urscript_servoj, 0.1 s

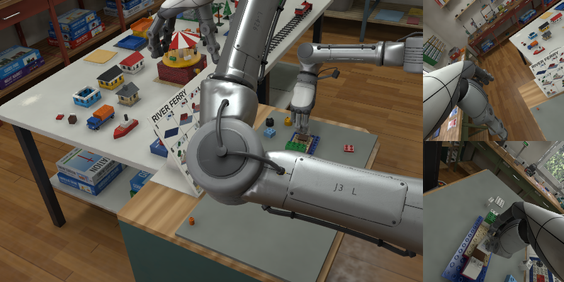R joints 29 62 -29 69 106 -83 -92, 558 -518 104, 0 0 -100, 0 100 0, 9, tips 17 39 134, 26 65 135, 7 64 135, -11 45 63. L joints 88 25 -38 95 52 -116 67, 675 -5 599, 0 0 -100, -100 0 0, 104, tips 9 10 133, 25 -112 135, 6 -113 135, -11 -113 131. Torso joints 913. Base. Camera 293 661 957, 37 -71 -60, -90 -42 -6
servoj([0.5143, 1.0863, -0.5084, 1.2097, 1.8445, -1.4495, -1.6093]) # right
rq_move(233) # right
set_thumb([0.017, 0.039, 0.134]) # right
set_index([0.026, 0.065, 0.135]) # right
set_middle([0.007, 0.064, 0.135]) # right
set_ring([-0.011, 0.045, 0.063]) # right
servoj([1.5373, 0.4345, -0.6698, 1.6620, 0.9072, -2.0220, 1.1671]) # left
rq_move(0) # left
set_thumb([0.009, 0.010, 0.133]) # left
set_index([0.025, -0.112, 0.135]) # left
set_middle([0.006, -0.113, 0.135]) # left
set_ring([-0.011, -0.113, 0.131]) # left
set_torso([0.913])
set_base([0.000, 0.000, 0.0000])

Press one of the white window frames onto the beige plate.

servoj([0.5162, 1.0798, -0.5105, 1.1977, 1.8400, -1.4488, -1.6168]) # right
rq_move(240) # right
set_thumb([0.016, 0.040, 0.133]) # right
set_index([0.026, 0.064, 0.135]) # right
set_middle([0.007, 0.063, 0.135]) # right
set_ring([-0.011, 0.045, 0.064]) # right
set_base([0.000, 0.000, 0.0004])
